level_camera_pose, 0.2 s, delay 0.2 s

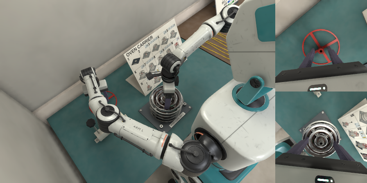R 87 754 455, 0 100 0, 5 0 100, 109. L -292 870 520, 0 100 0, 96 0 28, 58. Base. Camera 895, -7 83 55, 100 8 0
R522688364500600500505500600109 L427717380500600500596500528058 B500500500

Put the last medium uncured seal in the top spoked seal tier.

R522689364500600500505500600124 L427718380500600500596500528018
